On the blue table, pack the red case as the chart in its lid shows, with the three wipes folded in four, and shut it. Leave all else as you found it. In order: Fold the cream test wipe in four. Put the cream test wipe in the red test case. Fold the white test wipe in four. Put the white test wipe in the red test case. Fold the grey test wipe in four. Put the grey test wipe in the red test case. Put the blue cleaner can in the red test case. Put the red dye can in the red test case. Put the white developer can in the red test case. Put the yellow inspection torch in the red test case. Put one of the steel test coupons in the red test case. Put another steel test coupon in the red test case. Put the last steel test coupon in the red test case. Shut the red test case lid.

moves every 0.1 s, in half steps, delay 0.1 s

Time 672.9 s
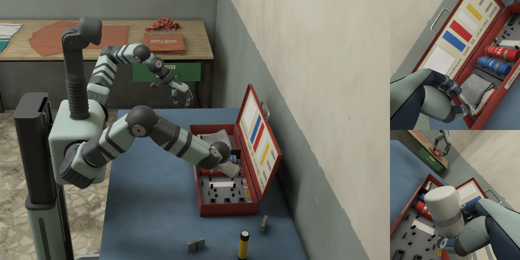C531 R528731581502596528522472594036t513513604i518561605m503563605r490563602e467663532 L493727677508600499401508509023t513479604i518443605m503443605r489443603e413691719

R510516555490488478500t500526493i500487497m500491498r501496499
R508518551490488478500
R507518548491488480500t499525494i499488497m501492498
R506518541491488480500i499488497m501492498r500496499
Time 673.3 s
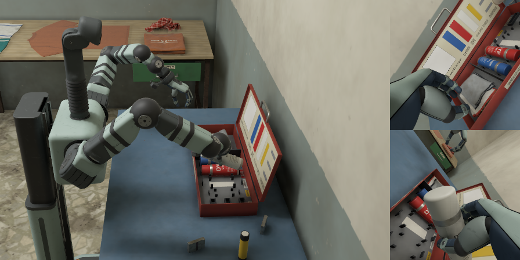C531 R531735594515597521508478597036t513513604i518561605m503563606r490563602e468663544 L493727677508600499401508509023t513479604i518443605m503443605r489443603e413691719

R504518538493490479500t499524494
R503520534495492485500
R502524532495494489500
R502530528497496493500t500526494
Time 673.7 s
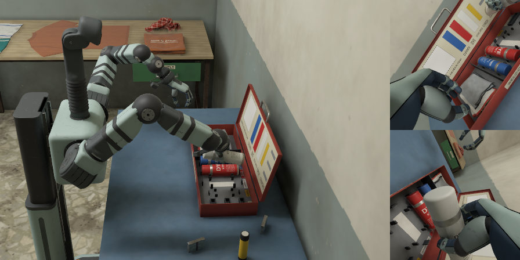C531 R533740603527595517498483599036t512513604i518561605m503563606r490563602e469665553 L493727677508600499401509509023t513479604i518443605m503443605r489443603e413691719

R503536525497498495500
R502538523497498495500
R501540522497498495500
R499542518498498496500
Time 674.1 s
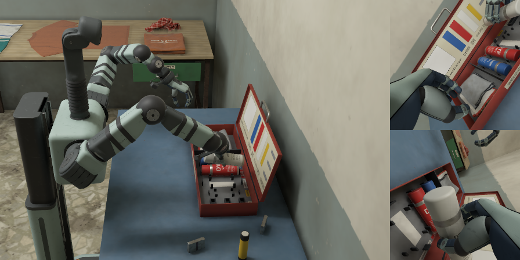C531 R534748609531594515495486599036t512513605i518561605m503563606r490563602e471669559 L493727677508600499401508509023t513479604i518443605m503443605r489443603e413691718

R499544516500498496500
R499542516500498496500
R498536514498498496500e516526506
R499520507e510516498
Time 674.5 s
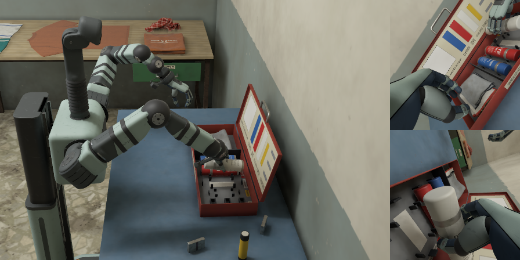C531 R535758614534593515493487599036t512513605i518561605m503563606r490563602e474675562 L493727677508600499401508509023t513479604i518443605m503443605r489443603e413691718

hold
hold
R497496497
hold
hold
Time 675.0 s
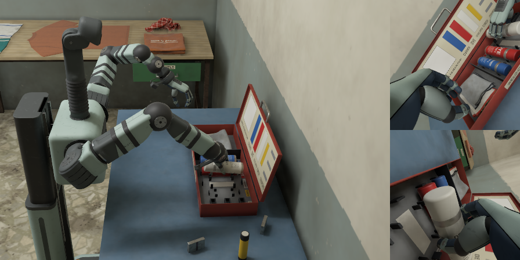C531 R535761615534593514492488599036t512513605i518561605m503563606r490563602e475676562 L493727677508600499401509509023t513479604i518443605m503443605r489443603e413691718

R498498496
R497498495
hold
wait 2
R497502499499500498500
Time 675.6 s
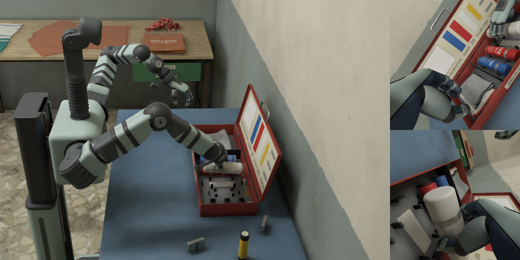C531 R535761614534593514492488599036t512513605i518561605m503563606r490563602e475676562 L493727677508600499401508509023t513479604i518443605m503443605r489443603e413691718

R497508499497500495500
R497512499497502493500
R497512499498502492500e503504501
R497514499498502492500e505504496
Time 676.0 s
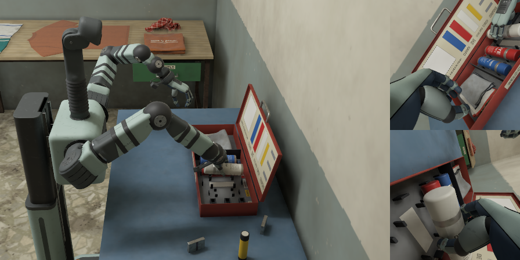C531 R535763615538592512493490599036t512513605i518561605m503563606r490563602e475677564 L493727677508600499401508509023t513479604i518443605m503443605r489443603e413691718

R497514499497502493500e505506497
R497512499497502495500e504506498
R497508499499500494500e504506498
R497504499e504504498
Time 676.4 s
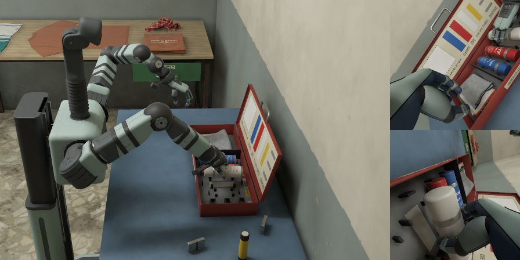C531 R535767615543590510493492599036t512513605i518561605m503563606r490563602e476677563 L493727677508600499401508509023t513479604i518443605m503443605r489443603e413691718

hold
hold
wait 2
R498502496
R498504496
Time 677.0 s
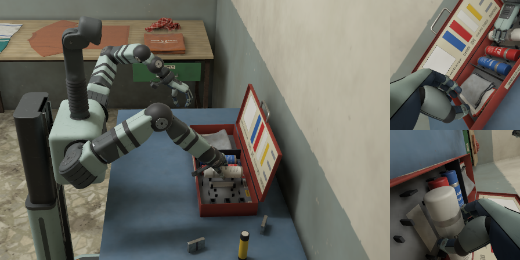C531 R535767615544589510493492599036t512513605i518561605m503563606r490563602e476677563 L493727677508600499401508509023t513479604i518443605m503443605r489443603e413691718

R497504499
R497506499
R497506499
R498506496
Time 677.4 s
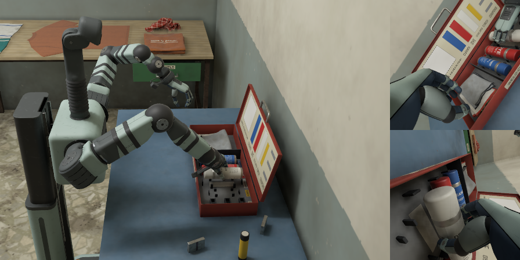C531 R535769615544589510493492599036t512513605i518561605m503563606r490563602e477678563 L493727677508600499401508509023t513479604i518443605m503443605r489443603e413691718

R498508496
R497508499
R497508499
R497508497
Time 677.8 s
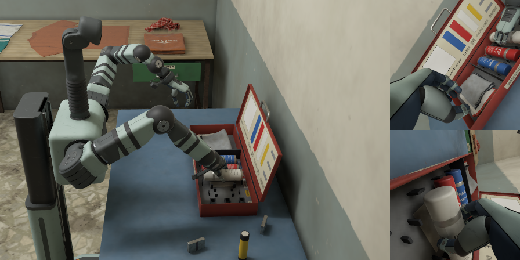C531 R535771615544589510493492599036t512513605i518561605m503563606r490563602e477680563 L493727677508600499401508509023t513479604i518443605m503443605r489443603e413691718

R497508497
R497508499500502500500
R499508498t501526493
R499508498500500500500
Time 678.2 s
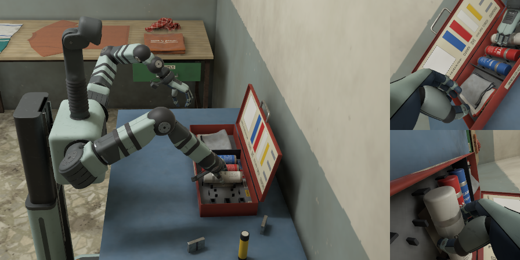C531 R535773615544589510493492599036t512513605i518561605m503563606r490563602e478681563 L493727677508600499401508509023t513479604i518443605m503443605r489443603e413691718

R497508497
R497506497
R497506499t501527493i499487497m500491498
R497506499
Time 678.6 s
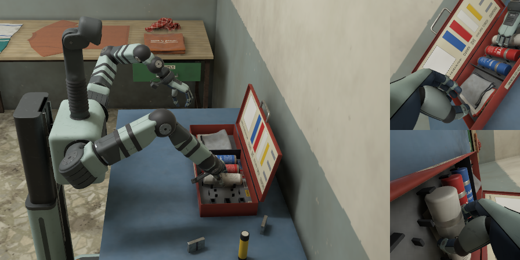C531 R535775615544589510493492599036t512513604i518561605m503563606r490563602e479683563 L493727677508600499401508509023t513479604i518443605m503443605r489443603e413691718

R499506498
R499504498
R499498498
hold
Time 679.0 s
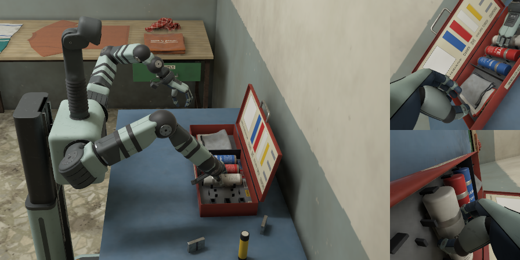C531 R535776615544589510493492599036t512513604i517560605m503563606r490563602e479684563 L493727677509600499401509509023t513479604i518443605m503443605r489443603e413691718

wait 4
Rt501523495i500490498m501493498r500497499
R499498498t500510499i500496499m500497499r500499500
Rt500499500i499500500m499500500r500500501
Ri500501500m500501500r500501500
Rm500501500
R498498496t500501500i500501500m500502500r500501500
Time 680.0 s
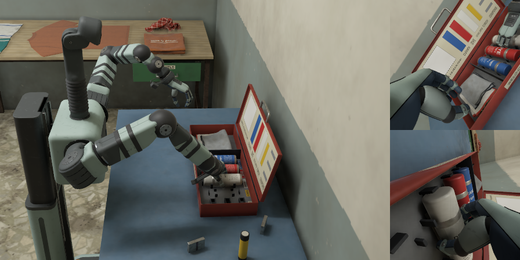C531 R535776615544589510493492599039t512511605i517562605m502563605r490564602e479684563 L493727677508600499401509509023t513479604i518443605m503443605r489443603e413691718

Rt500499500i500502500m500503500r500503500
Rt500496500i500507500m500507500r500506500
R497498499i500507500m501507500
Rt500498500i500505500m501507500r500503500
Rt500501500
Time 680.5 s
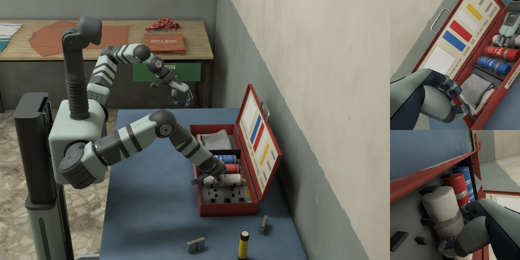C531 R535776614544589510493492599047t512508605i518567605m503567605r490569602e479683563 L493727677508600499401508509023t513479604i518443605m503443605r489443603e413691718

Rt500502500m501506500r500499500
R496496502
R496488502
R494478501
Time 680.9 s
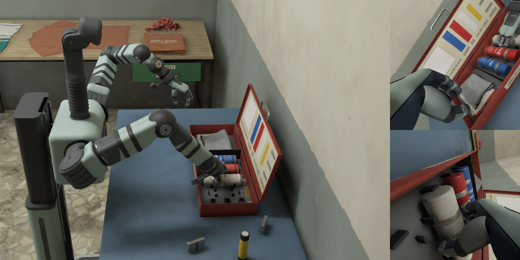C531 R535776614544589510494492600047t512509605i518569605m504569605r490569602e479683563 L493727677508600499401508509023t513479604i518443605m503443605r489443603e413691718

R493472499
R495470498m500501500
R496468495m500497500
R494464492
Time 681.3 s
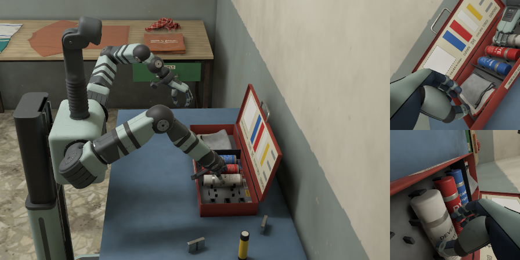C531 R535770614544589510493492599049t512509605i518569605m504573605r490569602e477679563 L493727677509600499401509509023t513479604i518443605m503443605r489443603e413691719

R493462490m500497500
R493462490
R492464488
R491462486
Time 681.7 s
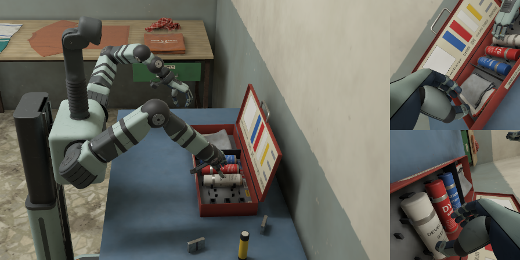C531 R533762613544589510493492599048t512509605i518569605m504569605r490569602e474674562 L493727677508600499401508509023t513479604i518443605m503443605r489443603e413691718

R492462484
R494464483
R493466481
R493468481
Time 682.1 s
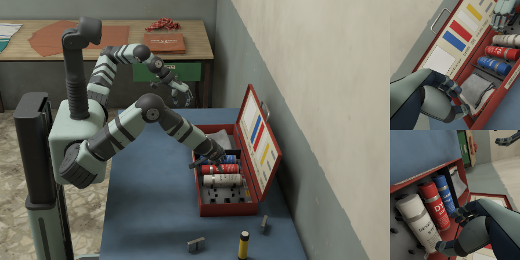C531 R532754609544589510493492599048t512509605i518569605m504569605r490569602e470668559 L493727677508600499401509509023t513479604i518443605m503443605r489443603e413691718

R493470481
R493474481
R494476483
R495480485
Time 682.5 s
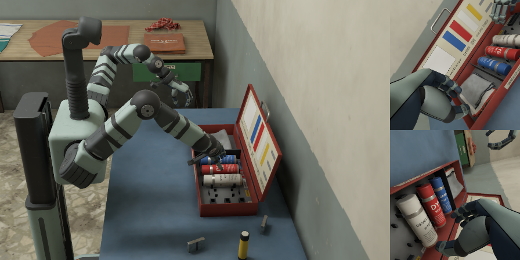C531 R531748606544589510493492599048t512509605i518569605m504569605r490569602e467663557 L493727677508600499401508509023t513479604i518443605m503443605r489443603e413691718

R496488491
hold
hold
R499494487506504504500t500498500i500502500m499502500r500503500
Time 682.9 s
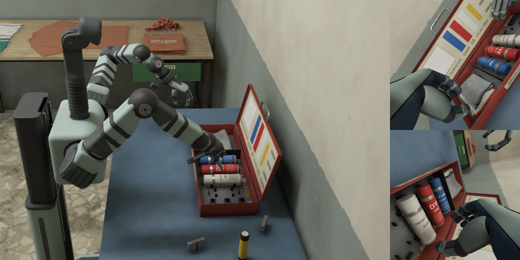C531 R531746604544589510493492599048t512509605i518569605m504569605r490569602e466662555 L493727677508600499401509509023t513479604i518443605m503443605r489443603e413691718

R497488475510508507500t500495500i500506500m499506500r500506500
R496486469512510508500t500494500i500506500r500506500
R496486469515512509500
R496488469515512509500
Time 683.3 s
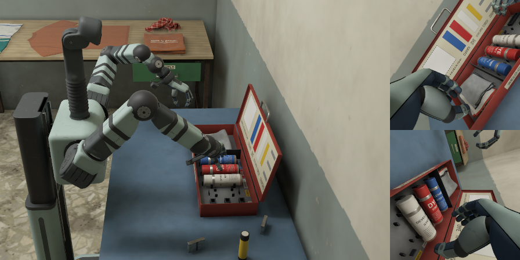C531 R530744600540591514500484599057t512505605i518574605m503574605r490575602e466661550 L493727677508600499401508509023t513479604i518443605m503443605r489443603e413691718

R496486469513512509500
R497486466516512510500
R496486462517514512500
R497486460517516512500
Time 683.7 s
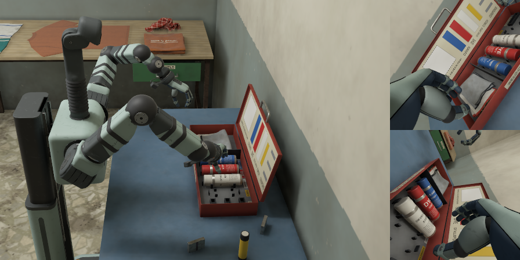C531 R530741593535591521511473596059t512503605i518575605m503575605r490575602e466660542 L493727677508600499401509509023t513479604i518443605m503443605r489443603e413691718

R498486461518514511500
R497486460518514511500
R496488458518516511500
R496488458519516513500
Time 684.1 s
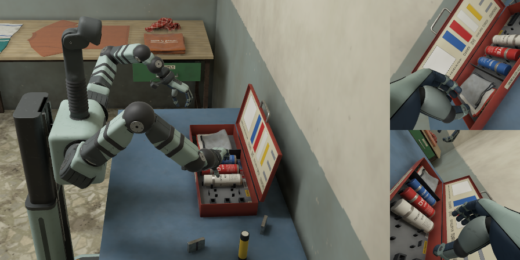C531 R529739585529591530525462589059t512503605i518575605m503575605r490575602e465660532 L493727677508600499401508509023t513479604i518443605m503443605r489443603e413691719

R497488455519518513500
R499490454519518513500
R499490454522518514500
R496492453522518514500
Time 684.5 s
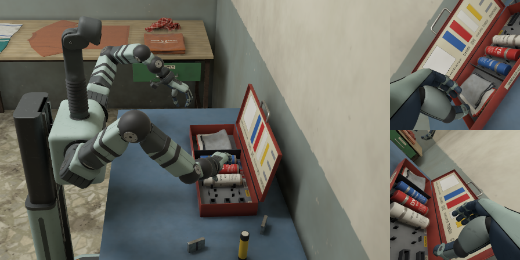C531 R529736576525588540541453578059t512503605i518575605m503575605r490575602e463662522 L493727677508600499401509509023t513479604i518443605m503443605r489443603e413691719

R496492453522518514500
R500494452522518514500
R500496452522518514500
R500498452522518514500
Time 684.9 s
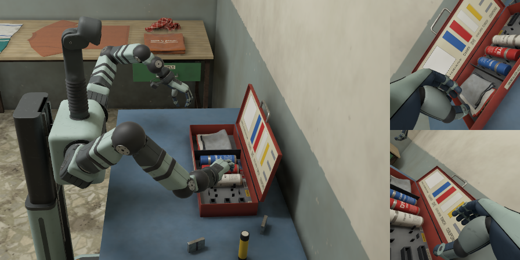C531 R529735566522583552556446563059t512503605i518575605m503575605r490575602e460665511 L493727677508600499401509509023t513479604i518443605m503443605r489443603e413691719

R499498450522520514500
R499500450523520516500
R499500450523518516500
R499502450522518514500
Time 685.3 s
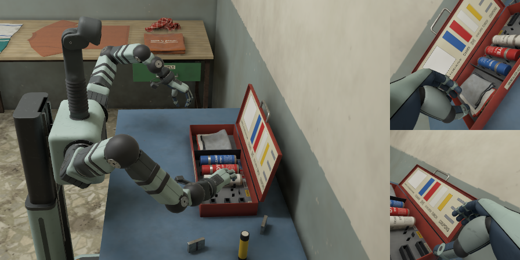C531 R529735555521575562571444543059t512503605i518575605m503575605r490575602e457669501 L493727677508600499401508509023t513479604i518443605m503443605r489443603e413691719

R499502450522520514500
R499504450523520516500
R499504450523520516500
R501504451522518514500
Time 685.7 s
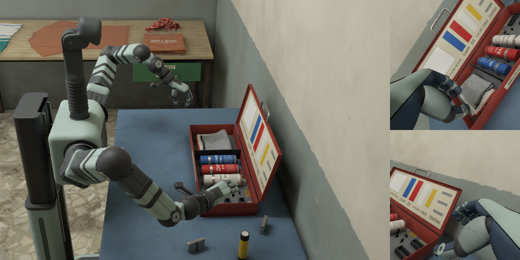C531 R529735544522566571582448522059t512503605i518575605m503575605r490575602e452673493 L493727677508600499401508509023t513479604i518443605m503443605r489443603e413691719

R500504452522518514500
R500506452522520514500
R500506452522520514500
R499504454521518512500
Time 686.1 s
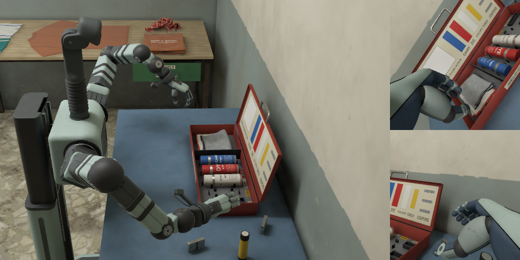C531 R530736533527556578590455501059t512503605i518575605m503575605r490575602e448678487 L493727677508600499401508509023t513479604i518443605m503443605r489443603e413691718

R500506456521518512500
R500508458519516513500
R499508461519516513500
R498508463519516513500
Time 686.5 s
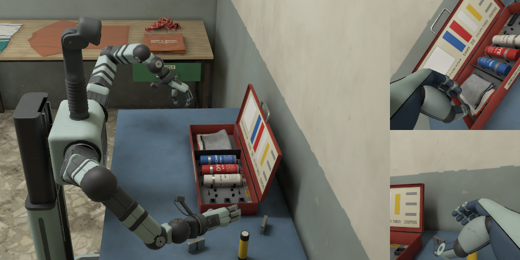C531 R531737524532546583592466483059t512503605i518575605m503575605r490575602e444682483 L493727677508600499401508509023t513479604i518443605m503443605r489443603e413691718

R498508463519516513500
R499506465518516511500
R501508469517516512500
R503514472516514510500
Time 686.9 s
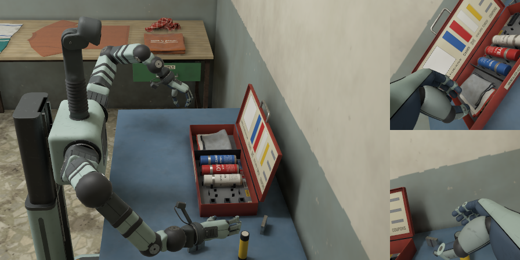C531 R531739516539537584592479467059t512503605i518575605m503575605r490575602e441684480 L493727677508600499401508509023t513479604i518443605m503443605r489443603e413691718

R505522473513512509500
R511532475513512509500
R516540477512510508500
R519548480510510507500
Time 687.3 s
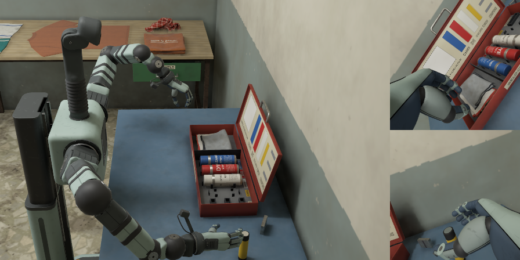C531 R534745510544531584590490457059t512503605i518575605m503575605r490575602e441689478 L493727677508600499401509509023t513479604i518443605m503443605r489443603e413691718

R522550481510510507500
R520548482510510507500
R517542485510508507500
R509524491
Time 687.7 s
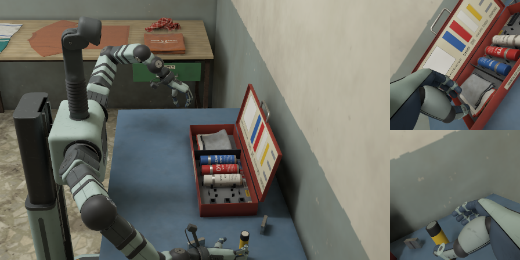C531 R539756506548527583587498450059t512503605i518575605m503575605r490575602e444700476 L493727677508600499401508509023t513479604i518443605m503443605r489443603e413691718

hold
R498496501500502500500
R496496502
hold
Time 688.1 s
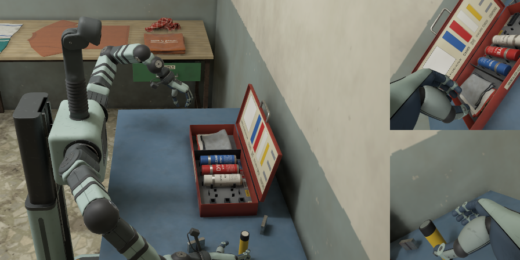C531 R540758505549526583586500449059t512503605i518575605m503575605r490575602e445702476 L493727677508600499401508509023t513479604i518443605m503443605r489443603e413691718

R499500503
R503506507
R506512513
R507518519500498500500
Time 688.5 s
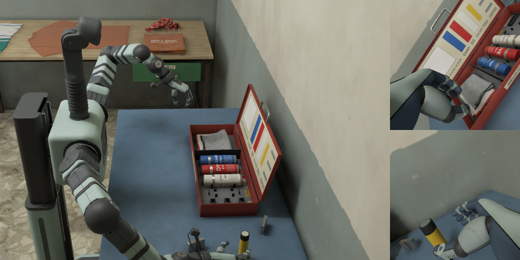C531 R541759506549526583586500449059t512503605i518575605m503575605r490575602e446703476 L493727677508600499401509509023t513479604i518443605m503443605r489443603e413691718

R510520522
R511520524
R513516527
R514514526
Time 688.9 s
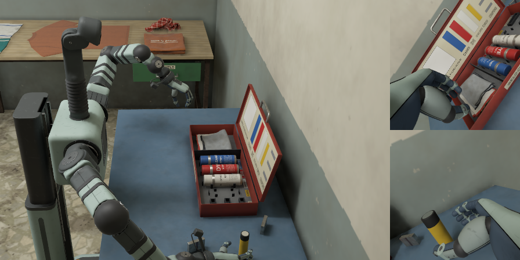C531 R543764511549526583586500450059t512503605i518575605m503575605r490575602e451706478 L493727677508600499401508509023t513479604i518443605m503443605r489443603e413691718

R513512527
R511508524
R509506520
R505502511
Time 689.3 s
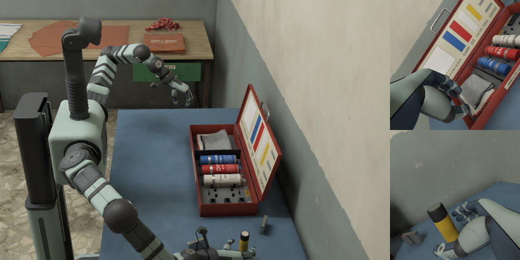C531 R547766517549526583586500450059t512503605i518575605m503575605r490575602e456707481 L493727677508600499401508509023t513479604i518443605m503443605r489443603e413691718

R501500506
R498498501
hold
Rt500501500i500499500m500498500r500498500
Rt500504500i500495500m500495500r500494500
Rt500508500i500492500m500491500r500491500
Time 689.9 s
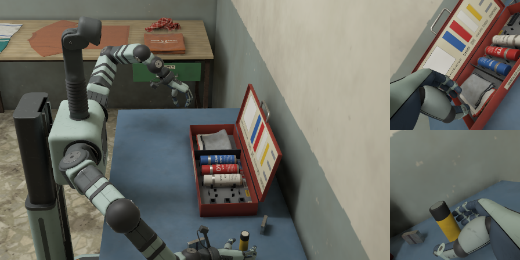C531 R547767518549526583586500450059t512503605i518575605m503575605r490575602e458708482 L493727677508600499401509509023t513479604i518443605m503443605r489443603e413691718

Rt500511500i500490500m500489500r500489500
Rt500511500i500489500m500489500r500489500
Rt500510500i500489500m500489500r500488500
Rt500510500i500488500m500489500r500489500
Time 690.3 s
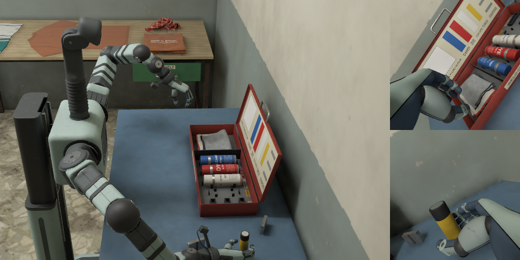C531 R547767518549526583586500450038t512513605i518565606m503564605r490564602e458708482 L493727677508600499401508509023t513479604i518443605m503443605r489443603e413691718

Rt500510500i500494500m500494500r500496500
Rt500503500i500494500m500494500r500496500
Rt501506498i500497499m501498499r500499500
Rt501515495i500492497m501495497r500498499
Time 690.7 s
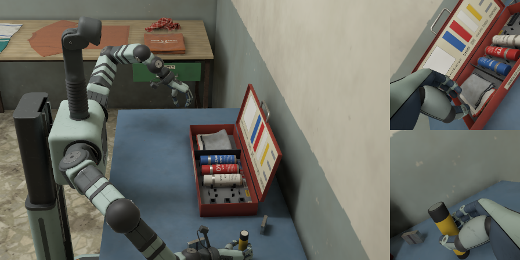C531 R547767518549526583586500450024t512519605i518556606m503556606r490556602e458708482 L493727677508600499401508509023t513479604i518443605m503443605r489443603e413691718

Rt502525491i499488495m501493496r500497499
Rt502526491i499487496
Rm500491497
Ri500486496
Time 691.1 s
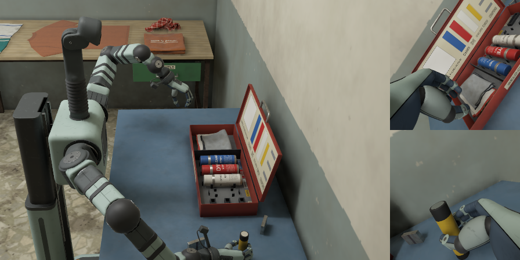C531 R547767518549526583586500450021t513521604i517554605m504555605r489555602e458708482 L493727677508600499401508509023t513479604i518443605m503443605r489443603e413691718

Ri500486495r501496499
hold
hold
hold
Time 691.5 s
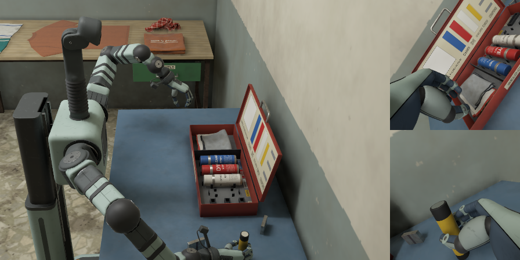C531 R547767518549526583586500450021t513521604i518554605m503555605r490555602e458708482 L493727677508600499401508509023t513479604i518443605m503443605r489443603e413691718

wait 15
Rt500524492
hold
hold
R498480501
R499464503
R498458501
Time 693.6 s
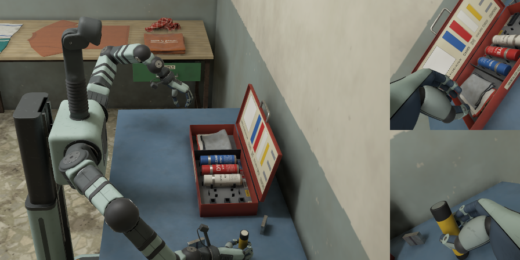C531 R547764518549526583586500450021t513521604i518554605m503555605r490555602e457707482 L493727677508600499401508509023t513479604i518443605m503443605r489443603e413691718

R496458502
R497460503497496497500
R497462503493492494500
R497460508490490493500
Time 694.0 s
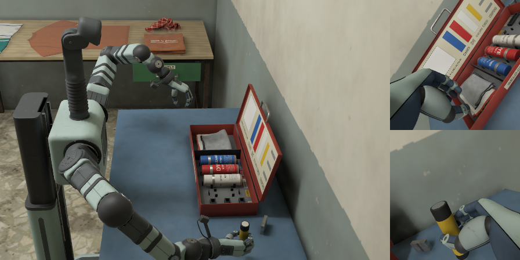C531 R547756518547527584587498451021t513521604i518554605m503555605r490555602e453701480 L493727677508600499401509509023t513479604i518443605m503443605r489443603e413691718

R494460516488488492500
R490460522487486491500
R490460527486484489500
R489464529486484489500
